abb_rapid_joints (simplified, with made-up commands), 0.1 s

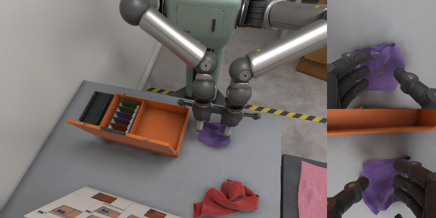R joints 122 -7 -119 88 -56 33 6, 492 94 86, 0 1 -100, -100 -3 0, 34, tips 0 -27 145, 23 25 146, 0 25 146, -23 25 147. L joints 125 36 -125 114 -68 21 -17, 491 200 87, 0 0 -100, 100 0 0, 34, tips 0 27 145, 23 -25 147, 0 -25 146, -23 -25 147. Torso joints 591. Base. Camera 959 146 896, -51 -23 -83, -29 95 -9
T_ROB_R: MoveAbsJ [122.4,-7.2,-118.9,88.4,-56.4,32.5,5.6], v10, fine, tool0;
T_ROB_R: g_MoveTo 34.4;
T_ROB_R: Set_thumb [0.0,-27.1,145.0];
T_ROB_R: Set_index [23.0,25.1,146.5];
T_ROB_R: Set_middle [0.0,25.0,146.2];
T_ROB_R: Set_ring [-23.0,24.9,146.6];
T_ROB_L: MoveAbsJ [125.4,36.2,-124.5,113.8,-67.6,20.8,-17.0], v10, fine, tool0;
T_ROB_L: g_MoveTo 34.4;
T_ROB_L: Set_thumb [0.0,27.0,145.0];
T_ROB_L: Set_index [23.0,-25.1,146.6];
T_ROB_L: Set_middle [0.0,-25.1,146.4];
T_ROB_L: Set_ring [-23.0,-25.2,146.6];
Set_torso [591.0];
Set_base [0.0,0.0,0.0];

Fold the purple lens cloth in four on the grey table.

T_ROB_R: MoveAbsJ [120.5,-8.5,-120.6,86.4,-55.5,32.3,2.8], v150, fine, tool0;
T_ROB_R: g_MoveTo 33.8;
T_ROB_R: Set_thumb [0.0,-27.5,144.9];
T_ROB_R: Set_index [23.0,25.5,146.5];
T_ROB_R: Set_middle [0.0,24.9,146.2];
T_ROB_R: Set_ring [-23.0,25.0,146.5];
T_ROB_L: MoveAbsJ [123.1,35.2,-125.1,111.9,-66.8,19.9,-17.7], v150, fine, tool0;
T_ROB_L: g_MoveTo 34.0;
T_ROB_L: Set_thumb [0.0,27.3,144.9];
T_ROB_L: Set_index [23.0,-25.4,146.6];
T_ROB_L: Set_middle [0.0,-25.4,146.4];
T_ROB_L: Set_ring [-23.0,-25.5,146.6];
Set_base [0.0,0.1,0.0];
